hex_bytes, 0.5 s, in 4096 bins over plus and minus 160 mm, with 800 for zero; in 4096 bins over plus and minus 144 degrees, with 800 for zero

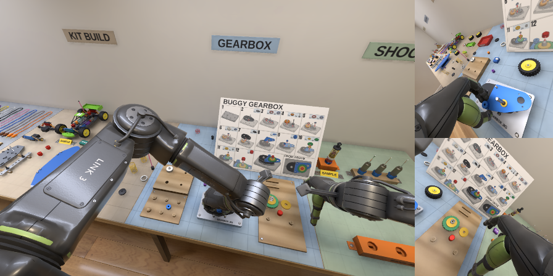R 315 517 294, 0 100 -1, 21 1 98, 96, tips 15 -13 123, 24 105 124, 6 106 125, -10 40 66, -21 39 59. L 40 565 304, 1 100 -1, 72 -2 -70, 24, tips 15 -28 125, 23 -66 125, 6 -67 126, -10 -41 66, -21 -39 59. Base. Camera 629, 0 65 76, 100 0 0

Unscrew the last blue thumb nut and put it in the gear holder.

8068007FF8008008000008008008008008008008008008008008008008008008007E98097EE800800B3FC17800800800800800800800800800800800800800800800800800800
